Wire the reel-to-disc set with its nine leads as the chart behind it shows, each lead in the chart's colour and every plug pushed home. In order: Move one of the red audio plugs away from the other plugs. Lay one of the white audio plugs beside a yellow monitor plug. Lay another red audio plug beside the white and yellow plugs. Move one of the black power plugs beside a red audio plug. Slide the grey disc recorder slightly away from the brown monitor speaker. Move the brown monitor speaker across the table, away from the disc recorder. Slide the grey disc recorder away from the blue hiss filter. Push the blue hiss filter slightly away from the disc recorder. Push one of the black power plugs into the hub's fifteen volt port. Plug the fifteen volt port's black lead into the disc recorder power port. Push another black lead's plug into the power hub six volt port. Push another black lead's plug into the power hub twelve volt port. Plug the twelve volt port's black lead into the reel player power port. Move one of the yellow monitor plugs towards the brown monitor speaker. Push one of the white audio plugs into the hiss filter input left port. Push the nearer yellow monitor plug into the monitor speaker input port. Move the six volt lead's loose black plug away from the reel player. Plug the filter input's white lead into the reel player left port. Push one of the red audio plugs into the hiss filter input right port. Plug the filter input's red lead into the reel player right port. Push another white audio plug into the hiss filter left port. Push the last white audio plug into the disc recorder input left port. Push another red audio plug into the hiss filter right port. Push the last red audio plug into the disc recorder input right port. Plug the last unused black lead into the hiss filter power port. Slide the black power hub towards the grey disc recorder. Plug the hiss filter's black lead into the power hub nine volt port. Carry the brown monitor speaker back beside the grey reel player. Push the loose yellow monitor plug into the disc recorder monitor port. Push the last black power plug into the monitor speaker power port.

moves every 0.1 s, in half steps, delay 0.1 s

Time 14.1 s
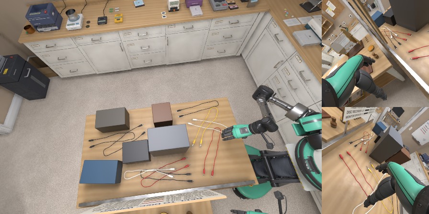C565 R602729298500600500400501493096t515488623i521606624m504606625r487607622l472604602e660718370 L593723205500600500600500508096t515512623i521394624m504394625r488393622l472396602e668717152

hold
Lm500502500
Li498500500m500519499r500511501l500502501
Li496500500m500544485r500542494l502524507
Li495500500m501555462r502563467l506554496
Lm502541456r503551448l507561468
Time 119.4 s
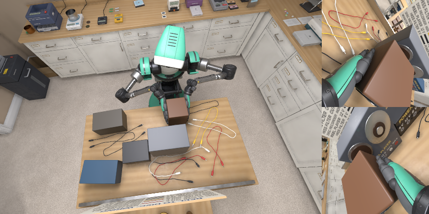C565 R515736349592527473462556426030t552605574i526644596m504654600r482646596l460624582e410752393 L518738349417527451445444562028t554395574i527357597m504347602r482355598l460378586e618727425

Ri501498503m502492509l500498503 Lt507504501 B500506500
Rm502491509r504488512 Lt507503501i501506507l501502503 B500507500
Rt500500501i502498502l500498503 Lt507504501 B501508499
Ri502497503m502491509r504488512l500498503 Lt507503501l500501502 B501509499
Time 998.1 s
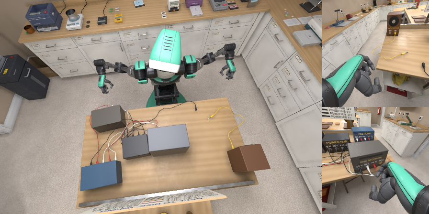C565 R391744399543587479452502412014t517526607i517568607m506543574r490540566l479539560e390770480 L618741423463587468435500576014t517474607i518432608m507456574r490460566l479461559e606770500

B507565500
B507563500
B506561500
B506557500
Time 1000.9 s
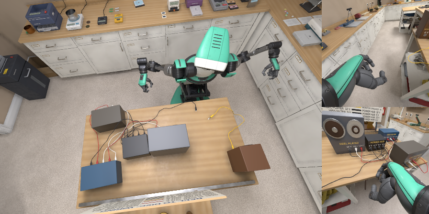C565 R467744400544587479452503412014t517526607i517568607m506543574r490540566l479539560e466770481 L695741423463587468435500576016t550455609i516402618m504446606r490460586l476462567e683770501

Lt491459474i508484489m502441480r496424490l484423498
Lt490479485i505492493m501480486r500468483l487453481
Lt491493496m500492492r500490491l497486490
Lt495498500i501496496m500494494r500494493l498496496
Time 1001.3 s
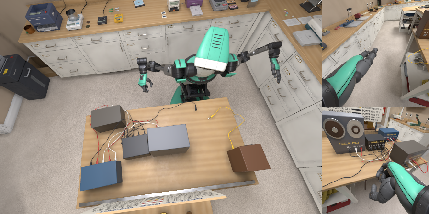C565 R467744400544587479452503412014t517526607i517568607m506543574r490540566l479539560e466770481 L695741423463587468435500576027t560398574i526359600m504352607r483361603l461380587e683770501

Rt510505502i500504503m500500502
Rt534522501i499530510m499508528r500500515l500500502
Rt546540490i501558501m498548551r498520544l497506527 Ll500499499
Rt538554476i508563488m498593535r493569549l488537544
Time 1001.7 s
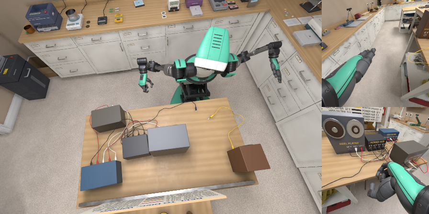C565 R467744400544587479452503412012t530532610i517576613m506543582r490539570l479539560e466770481 L695741423463587468435500576030t556396574i527357597m504346602r482356597l460378585e683770501

Rt511556466i508541483m500595502r493600516l478573527
Rt491541475i508519487m501559481r495578490l482573500
Rt488521485i504508493m501521486r499536482l496545485
Rt491507497m500508492r500510491l501513491
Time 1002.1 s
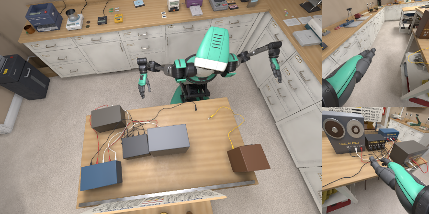C565 R467744400544587479452503412029t562600575i525641599m504646609r482636606l458612595e466770481 L695741423463587468435500576030t556396574i527357597m504346602r482355597l460377585e683770501

R502498499t495502500m500506494r500506495l502507493 L499500498
R509488492501500497500t497501501i500501498r500505495 L494500485499500503500
R521476482500500496500 L486500467501500506500
R537456469500500491500l500501499 L475502439501500513500
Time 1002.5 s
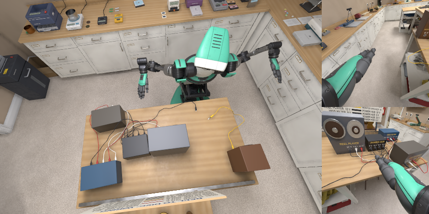C565 R468743399544587479452503412030t556604574i526644597m504653602r482644599l460622586e465770480 L694741422463587468435500576030t556396574i527357597m504346602r482355597l460377585e683770501

R552440455501500487500i501501498 L466502417498500516500e533474475
R564438446503498486500 L459502402497500519500e539470465
R570450441502498484500 L460502398498500521500e541464460
R580468439502500484500 L457500397499498522500e542458456
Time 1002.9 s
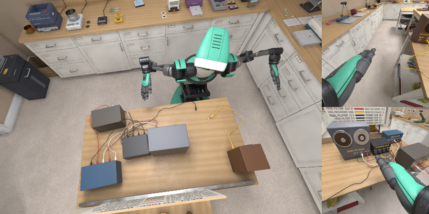C565 R478733391551584480452508412029t556604575i527642600m504653602r483645597l460623585e457760471 L687741406454583468435493576030t556396575i527356597m504346602r482355597l460377585e690764496

R586484438502500484500 L458500398498498521500e540458447
R590496436502500484500 L458502398498498521500
R589500435502500484500 L457502397496498521500
R588500433502502484500 L457500397496496521500
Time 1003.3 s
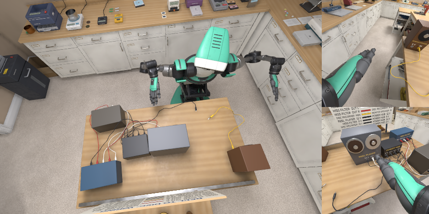C565 R499728377561578482454516413029t556604575i527641600m504653602r483645597l460623585e451749456 L677741382441574468437482576030t556396575i527356597m504346602r482355597l460377585e700753482

R589500435502502484500 L458500398498496521500
R591500434500502485500 L460500398498494521500
R591500434500502485500 L459500396498494521500
R591500434502502484500 L459500396498494521500
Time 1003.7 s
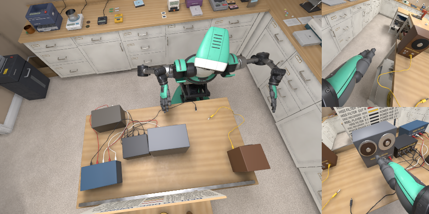C565 R518728363568571482455522413029t556604575i527641600m504653602r483645597l460623585e449741439 L668741360431564466438474574030t556396575i527356597m504346602r482355597l460377585e705744466

R589500435502502484500 L457500397498494521500
R589500435502502484500 L457500397498494521500
R589498435502504484500e526478410 L459500396498494521500e496472412
R592498436502504484500e534476413 L459500396500494520500e490472413
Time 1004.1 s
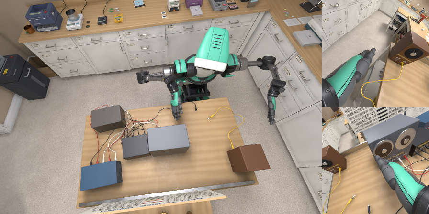C565 R537728350575563483457529414029t556604575i527641600m504653602r483645597l460623585e454736419 L659741338424554464441465573030t556396575i527356597m504346602r482355597l460377585e705738448

R590498436500504485500e539478415 L460500398500492520500e484474413
R589500435500504485500e546484416 L460502398500492520500e477480412
R588500433502504484500 L459500396498492521500e470486411
R588498433503504486500 L458498394498492521500e463488411
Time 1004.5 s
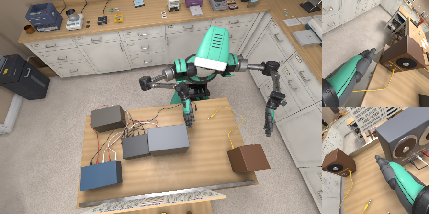C565 R554728338581556483458534416029t556604575i527641600m504653602r483645597l460623585e460733405 L651741319419544462443457570030t555396575i527356597m504346602r482355597l460377585e702734434

R589498435503504486500 L459498396500490520500e456486414
R589496435502506484500 L458498398500490520500
R587498435502506484500 L458498400499490518500
R587504434503506486500 L464510407501492513500
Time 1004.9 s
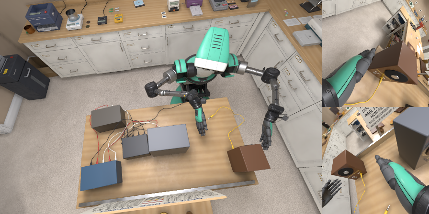C565 R574727324586548482461540417029t556604575i527641600m504653602r483645597l460623585e474730390 L642741297416533458446449568030t555396575i527356597m504346602r482355597l460377585e693732415

R585504430503506486500 L469514415500494509500
R577512427501506487500 L475520428
R567520423501506487500e569506463 L478520440
R554532415503506486500e565512469 L484516453
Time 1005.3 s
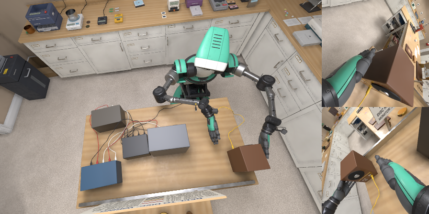C565 R592729310590540481462546420029t556604575i527641600m504653602r483645597l460623585e490731378 L635744280415527455448445566030t555396575i527356597m504346602r482355597l460377585e681734401

R548538409503506486500 L490512467
R545544408503508486500 L495504483
R544544411501508488500
R541540419500506491500
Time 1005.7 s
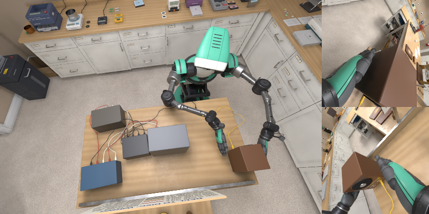C565 R605738290593530479465553423029t556604575i527641600m504653602r483645597l460623585e509736371 L632747272415527455448446566030t555396575i527356597m504346602r482355597l460377585e674735394

R538536427501504493500 L503498501
R533530435
R530528443500504500500
R522520455 L499500503501500502500
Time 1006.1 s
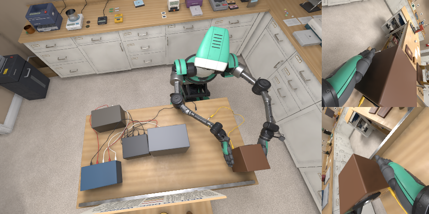C565 R614745276594526478467555424029t556604575i527641600m504653602r483645597l460623585e527739369 L633747272415527454447446566030t555396575i527356597m504346602r482355597l460377585e674735394

R513514470
R504506483 L501498502
hold
hold
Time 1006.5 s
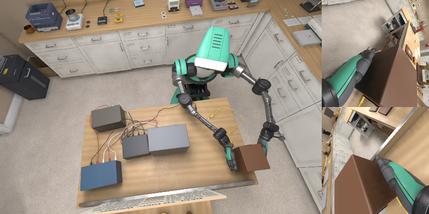C565 R617748271594527477466555424029t556604575i527641600m504653602r483645597l460623585e534739370 L633747272415527454448445565030t555396575i527356597m504346602r482355597l460377585e674735395

hold
hold
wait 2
R505498502 L494498501
R510498502 L488498499
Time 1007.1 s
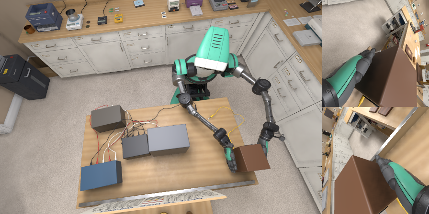C565 R617747270593527476465555424029t556604575i527641600m504653602r483645597l460623585e534738370 L633747272415527454448445565030t555396575i527356597m504346602r482355597l460377585e674735395

R519500505 L479500498
R524500505 L475500498
R526500504 L473500499
R521498504e522488506 L478498499
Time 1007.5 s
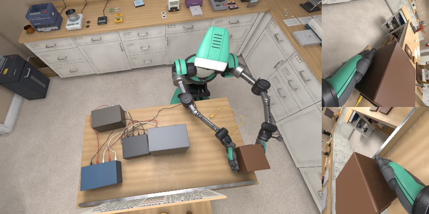C565 R621747271593527476465555424029t556604575i527641600m504653602r483645597l460623585e539738371 L629747272415527454448445565030t555396575i527356596m504346601r482355597l460377585e672735393

R519498503e520486506 L478498499r500501502
R517498504i500501498e520490506 L475498498i500502502m500502502r500501502e491492495
R518498505t501500500 L473498499m500503503
R518500505 L471498499r500502503l500501501
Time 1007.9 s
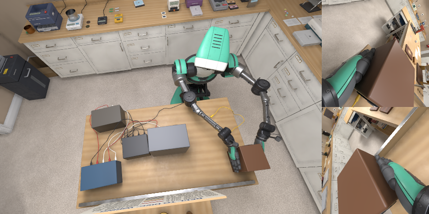C565 R624747271593527475464554424030t555604574i526644597m504654601r482645597l460623585e542736372 L628747271416527453446446564031t555396574i527355595m504345600r482354596l460377584e671734393

Rr500499501 Li500503503m500503504
Rt498501500i501496503r500499502 Li500503504r500503504
Ri502500499m501499502 Lr500505505l500501502
Rt501499500i502500498 Lt500501502m500504505r500505505
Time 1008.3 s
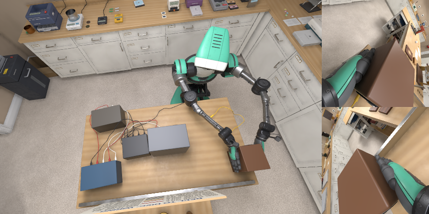C565 R624747270593527474463555425030t555604574i526644597m504654601r482646596l460623585e543735372 L628747271416527452446445564030t555395573i526355595m504345600r482353596l460376584e671734393

Rt501499501i502500498m501498502r501500500l500499500 Li501504504l501502502
Ri502500497m501497503r501499502 Lt501501502m501504505r500503504l501503503
Ri502501496 Li501504504m501504504r501503504
R517500508t502499501i502500497m501498502 L468500501m501505505r501504504l500501501
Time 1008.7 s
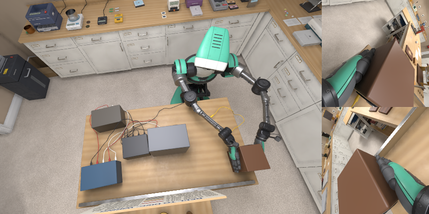C565 R624747270593527474463554425030t554604574i527644596m504654601r482646596l460623585e543736372 L628747271417527452445446564030t555396574i526356596m504345601r482354596l460377585e671733393

R519500509i500500499 L465500500t501501501i501504505r501502502
R524500509t502498500i499501501r500498502 L461500500r501503503
R529502511t501499500r501498501 L456500500t500501502m501505506r501504504l501502502
R532500512t503498501i499499503r501497502 L454500500
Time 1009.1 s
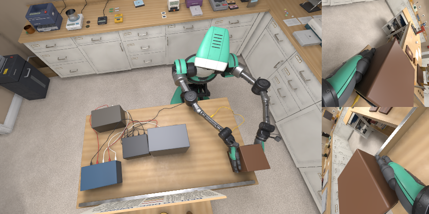C565 R624747270593527474463555425030t554605574i528645594m504654601r482646597l460623584e544735373 L628747271417527451445446563030t556396574i527356596m504346600r482354596l460377584e671733393

Rm500498503r500499500 L454500500t500502502r501505505
Rr500497502 Lt501502502m501506507
R533500516r500498500 Lt500502502i501505506l501502503
Rm500499501r500498501 Lr500504505
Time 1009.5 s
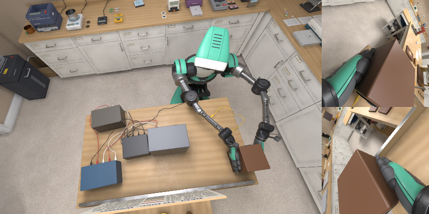C565 R624747269593526473462555425030t554604575i527644596m504654602r483645597l460623584e545735373 L627748271417527451444446563030t555396574i527356596m505345601r483354596l461377585e671733393

Rr500500498 L454496500t500501503m500506506l500502503
Ri500500499m500499501r500498500l500498503 Li500506506r499505506
R534494518t504498500m500498502r500496502 L454492500t500501503i499506506m500506506l499502502
R534488518i500499501r500498501 L454486500t501502502m500507507l500503503
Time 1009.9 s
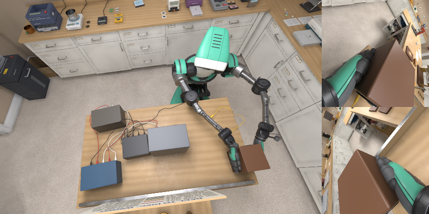C565 R624747269593526473463555425030t554604575i527644596m504654601r483646595l460624583e545736373 L628747271418527450444446563030t555396574i527356596m504346601r482354596l460377585e671733393

R534476518t504498500m501497503l500499502 L454476500r501506506
R534464522t506498500r500499502l500498503 L455464502t502502502i502506506l501502502
R533456525m501496504e559468529 L454452505t500502503m502507508l501501501
R531458530t506498500r500498504l500497504e548474525 L454442509t500502503i503506506m503507508r502505506
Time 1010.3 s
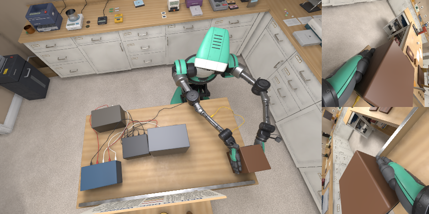C565 R624745268593526474464556425031t553604574i526644596m504655600r482646593l459626582e548734374 L628746270418528451444444562029t553395574i525356596m503346601r481356597l460378586e670732393

Re527484512 L455446513
Rt505498500i501498502r500497505l501496505 Lt508504502i503506507
Ri501498503 Li503507507
Rl501496505 Lt510505502m503508509r503506507l501501501
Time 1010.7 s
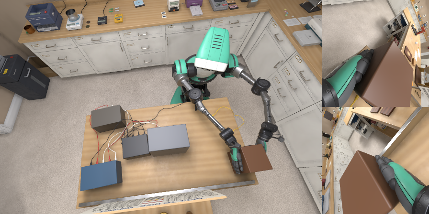C565 R624742268593526474463555425031t556604574i526645595m504655599r482647594l459626582e552731376 L627742270417527451445443562028t549394575i526356596m503346601r481355597l460377585e669731392

Rt503498501i501497503m501495506r501496505 Li503507507
Ri501497503l502495506 Li503507508r502506506
Rm501494507r501496506l502495506 Lt512506502m503507508r502505505l500501501
Ri501497503m501493507r501495506l502495506 Lm503507507
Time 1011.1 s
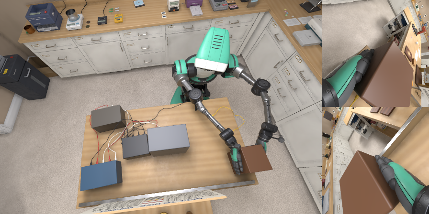C565 R624742268593526473463555425031t556604574i527644596m505655600r482647594l459625582e552731376 L628742269417527451446443562029t551395575i527356596m504346601r482354597l461377585e669731392

Rm500493508r501494507l502494507 Lt513506501r502506507
Ri500497503r500496505l502493507 Lt512506501m502507507r501507507l500501502
Ri500497503r500494507l502493507 Lm502509509
Ri500497504r500495506l502493507 Lt511506501l499502502
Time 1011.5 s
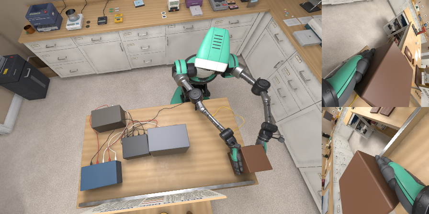C565 R624742268593526473463555425030t556604574i527643596m505654601r482646596l460624584e552731376 L628742269417527451445443561030t555396574i527356596m505346601r483354597l461377585e669731392

R532480534i500497504 Lm501510509
Rm501493507r501496505l502493507 Lr501507508
Rl502493508 Lm501510509
Ri500498503r501495505 Lm501509509r500507508
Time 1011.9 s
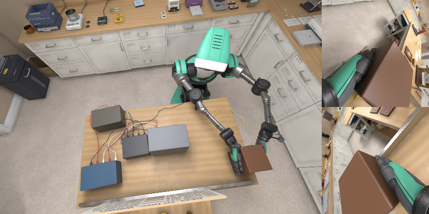C565 R624742268592527473462555425030t555604575i527643597m504653602r482646597l460623585e552731376 L628742269417527451445444561031t557397574i527356596m505346601r483354597l460377585e669731392

R532474534r501494506 L453470516i501508508m501508509r500508508
R529468542t504499500i501498502r501495505 L448468525
R521466558r501494505 L441462539t505503502m501509510
R512466578e393496470 L433458556t504503502m501510510
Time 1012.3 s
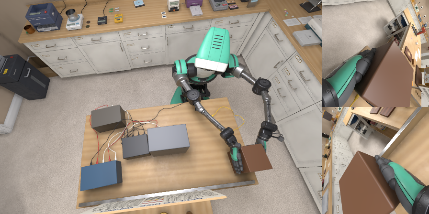C565 R623742270592528473462555426030t557603574i526643598m504653602r482645597l460623585e541733372 L627741272417527450445444561031t558397574i527356597m505346601r482355597l460377585e672730394

R509458586t503499500r502494505e408484490 L428452569t507504502
R509454590t502499500i501499501m501494506r502493506 L428452575t505503501
R510456594497488499500r502494506 L430454579495512498500e519468524
R509464594t503499500i502499500m501495506r502495505l502494506 L428462580t504503501
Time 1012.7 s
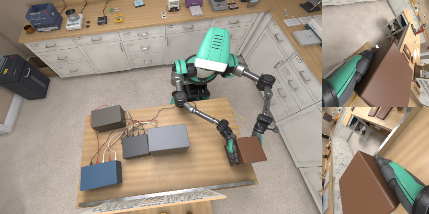C565 R618739281592527472461555426030t558603574i526643598m504653602r482644597l460623585e524731370 L621737282418527450445444562030t558397575i527357597m504347602r482355597l460377585e678727399

R505468596t502499500i502499500r502494507 L425468583t504503501
R502474600t502499500i502499500 L423474588r502508508
R502476600t503499500i502499499m502495506r502495506e448490512 L423474588t504502501
R502476600t501499501i503500498m502495505r502493507l503494506e454488514 L423474588t504502501i502507506m501509509e511482519
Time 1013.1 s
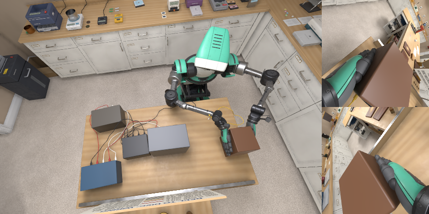C565 R610737298592527472461555426030t556604574i526643598m504653602r482645597l460623585e504729373 L614736299418527450444444561030t557397574i527357597m504347602r482355597l460377585e686723409

R499478597i503501497m502496505e456490515 L420476587t503502501e506480515
R493474593496490500500t502499501i503501496 L414474583t504502501l501501502e500480509
R487478589496492500500t502499500i503502495m502496504r502493508 L408478580t504502501i502508508e494482501
R483478586i501502495m502495506 L407480576495516498500m502509509e487478495
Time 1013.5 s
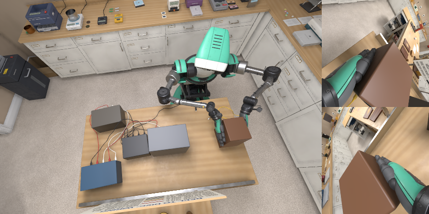C565 R603737311592527472461555426030t556604574i528644596m504654602r482645597l460623585e495728377 L606736312417527450445444562030t557397574i527357597m504347602r482355597l460377585e689722413

R482480582497492499500t500499501i498500501m502495505r502493508 L404482575t502502501l501502503
R482478582t503498501i498500502m502494506r502494507 L404482575l501503504
R480480583498492501500t504498501i498498504m501495505r502493508 L405482577497516497500t501501501l501504504
R480480583496492502500m501493506l501493507 L407482576i501507508l501505505
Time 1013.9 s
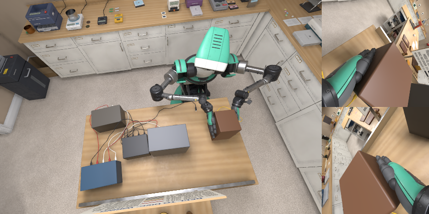C565 R590737326592527470460556427030t554605574i527645595m505654602r483646597l461623585e479730386 L593736326416527452446444563029t556396574i527357597m504347602r482355597l460377586e688719414

R481480581496494500500t505498500m501495505r501494507 L406482574496516500500t502502501l501504504
R479482577i500499501m502493506r502493508 L407484571i501506507l501501501e466470478
R476482570496492500500t505497500m502495504e465494539 L404484564495516498500
R471484554496492500500m502495504r502492509 L397484549i501506506e451494447
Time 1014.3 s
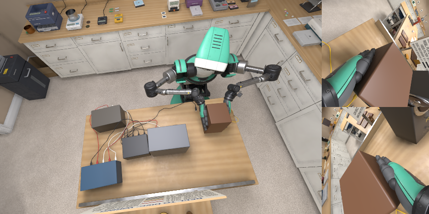C565 R580737337591527469459556428030t554605574i527644596m504654602r482646597l460623585e470731393 L583735337415527454447444564029t555396574i527357597m504347602r482355597l460377585e686716413

R465482539496494500500i500499501m502497502r502491509l502493508 L391482535496516500500t505503501i501505506e440528424
R458486525498494501500t505498501m502497502r502490510 L387486521497516499500i501505505e429542413
R457484517496494502500t507497501m501499500 L386484513496518500500i501506506e417536421
R456482515496496502500t506498501m501498500r502493507l501494506 L386482513t505502501l500502503e412530429
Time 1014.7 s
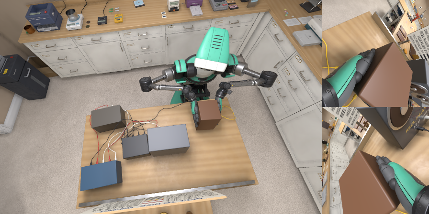C565 R565737342590527466457556429029t553605574i527644596m505654602r482645597l461623586e460734406 L568735341414528456449444565029t554396574i527357598m504347602r483355597l460377584e678720402

R457482517t507497501i500499502m502500498r502493506l501494506 L385482517496516502500t504502501i500505505m502508509e410522439
R457484517496494502500i500498502m502501497 L386482519496516502500t502501501i500505504l500502502e408514449
R457488517496496502500t507496502m501499498 L388484519496516500500t499500501i501505504r502508509l501505505e409510457
R459488516496496502500t507496502i501499502m500499500 L391482520496516500500i501505504l501506506e408506464
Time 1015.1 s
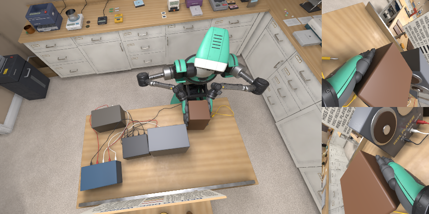C565 R549737342589526464455556430031t555605574i526645595m506655598r482646595l459624584e453738421 L551736342413527460451444567029t555396575i526357598m504347603r482355598l460377585e664726391

R463488521497496503500i501497504m499499501 L392482523496516500500t497499500i501505503m502509509r502507508l501502501e410508469
R467492523497496503500t507496502m499499503r503490511 L396484528t498500500i502504502e413508475
R467490525i501497503r503489511l502492509 L399482529496514502500i502503501l501501500e415506480
R467490525497496503500i501497504m499498503r503491510l502492509 L400484531496514502500i502504503m503509509r503506507e413502486
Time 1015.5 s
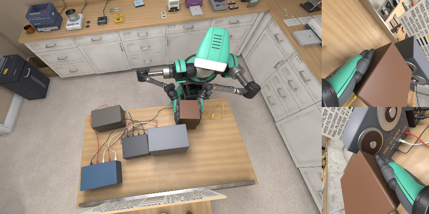C565 R532737344588526461453556432031t556604574i526645595m505655599r482646595l460624584e449743440 L534736344411527463454444569028t550395574i527357597m503347602r481355597l460377584e646729384

R469490524497496503500t507495502i501496504r503491510 L402486530496514500500i502504502m503509508l501501501e413500490
R471490524495496504500t506496503i501496505m499498503l502493507 L404486529496514500500t502500500i501504503m504508508r503508508
R472494521i500495505m498498503r503490511 L405488528i501503503r503507508
R478496519497494503500m498497504l502493507 L411492526i501502503
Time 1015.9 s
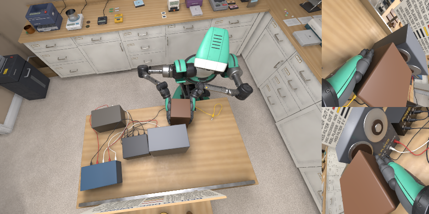C565 R520737347587526458451556433031t556604574i527645596m505655600r483646596l460623585e450746449 L522736346410527465456444571027t550394574i527358596m504346602r482354597l460377584e637730383

R484498514i500496504r502490510l502492508 L416496522t501501501i501503504r503507507
R489498509i500495505m498497504 L422498517i501504505r504508508
R497498508 L430496515m504509509r504508508
R508494508m498497505r502489511 L442492517496510502500i500504505r504509509
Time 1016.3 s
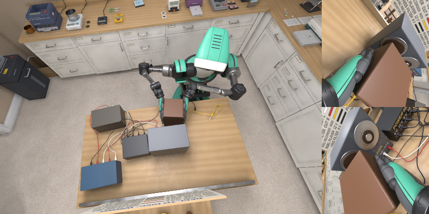C565 R509740348587526458451556433031t556604574i527644596m505655600r482646597l460623585e451749457 L511738347410528466456445571027t550394574i527358597m504346602r482355597l460377584e625730383

R521492508i500495506m498496505 L453490516t503502500r504508507l500502502
R532490508 Lt504502500r504509508
Rt505496502m498498503l502493507 Li500504505r504507506l500502502
Rm498497503 Lt504501501r504506505l500501502
